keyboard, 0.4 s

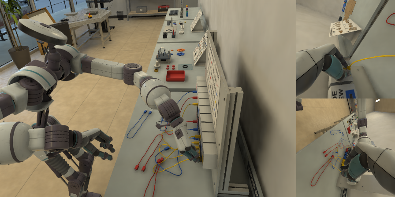R -206 686 741, 65 76 -5, 14 -6 99, 8, tips 21 38 153, 23 79 155, 8 54 93. L 174 789 798, 63 78 -8, 5 6 100, 1, tips 25 -42 153, 26 -71 155, 9 -55 78. Base. Camera 1830, -3 50 86, 100 6 0

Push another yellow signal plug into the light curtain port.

L> a5 r1 x1
